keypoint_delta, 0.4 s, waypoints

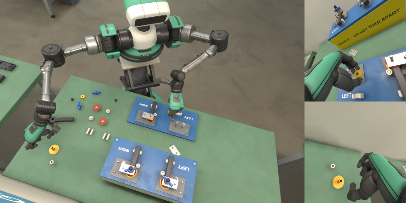R -453 861 276, 0 100 -1, -72 -1 -70, 29, tips 16 16 107, 16 78 107, 6 43 74, -10 40 66, -22 39 59. L 176 876 477, 1 100 -1, -3 1 100, 18, tips 15 -30 124, 24 -64 125, 6 -62 125, -10 -43 56, -22 -42 51. Base. Camera 990, 7 85 52, 100 -8 0

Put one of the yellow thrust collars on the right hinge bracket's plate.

R500500500497501497503501503t500500500m500500500r500500500l500500499 L401492496506501484492501515t500491498i499505498m500505498r500499500l501501501 B500500500
